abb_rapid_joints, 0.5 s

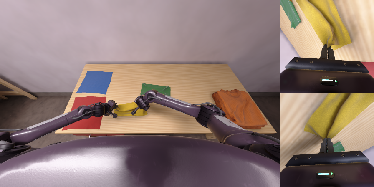R joints 39 21 -75 88 -53 -62 -18, 453 -11 888, 37 1 -93, 57 79 23, 2. L joints 15 61 -60 107 -17 -30 -37, 435 199 888, 48 -25 -84, -64 55 -54, 2. Torso joints 897. Base. Head 0 58. Camera 124 2 1594, 53 0 -85, 0 -100 0
T_ROB_R: MoveAbsJ [39.3,21.0,-74.9,88.2,-52.7,-61.7,-17.7], vmax, fine, tool0;
T_ROB_R: g_MoveTo 1.8;
T_ROB_L: MoveAbsJ [15.1,60.8,-59.9,107.3,-17.1,-30.3,-36.9], vmax, fine, tool0;
T_ROB_L: g_MoveTo 2.2;
Set_torso [897.4];
Set_base [0.0,0.0,0.0];
Set_head [0.0,58.1];

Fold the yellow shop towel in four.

T_ROB_R: MoveAbsJ [42.5,14.7,-74.2,70.2,-53.0,-50.9,-26.4], vmax, fine, tool0;
T_ROB_R: g_MoveTo 0.0;
T_ROB_L: MoveAbsJ [17.0,53.7,-59.2,94.1,-18.2,-20.8,-36.8], vmax, fine, tool0;
T_ROB_L: g_MoveTo 4.6;
Set_base [0.1,-0.3,0.0];
